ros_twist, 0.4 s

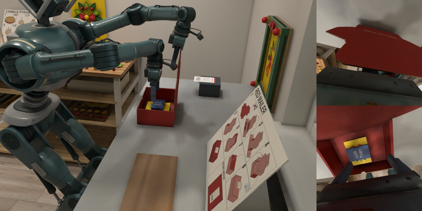R 470 63 901, 2 0 -100, 5 -100 0, 104. L 535 152 1022, -21 -2 -98, 5 -100 1, 0. Base. Camera 667 -1046 1408, -14 88 -45, 99 17 2

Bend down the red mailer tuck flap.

right_twist: {linear: {x: -0.010, y: -0.248, z: 0.052}, angular: {x: 0.31, y: 0.01, z: 0.00}}
right_gripper: {position: 0.059}
left_twist: {linear: {x: 0.002, y: 0.001, z: -0.031}, angular: {x: 0.00, y: 0.00, z: 0.00}}
left_gripper: {position: 0.000}
cmd_vel: {linear: {x: 0.000, y: 0.000}, angular: {z: 0.000}}
